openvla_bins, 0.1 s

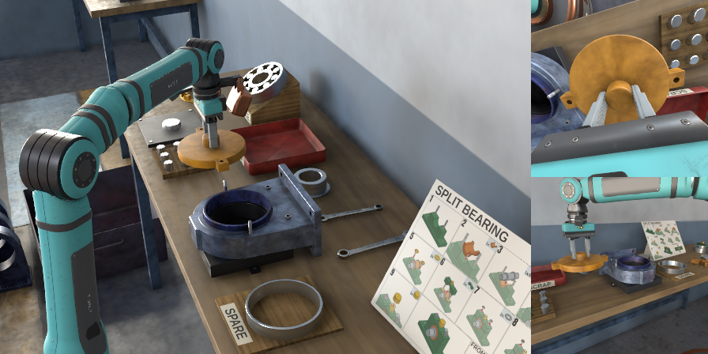R -140 -99 1946, 4 87 50, -32 -46 83, 43. Camera 1054, -5 -86 -50

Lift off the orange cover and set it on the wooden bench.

128 142 136 128 128 128 77
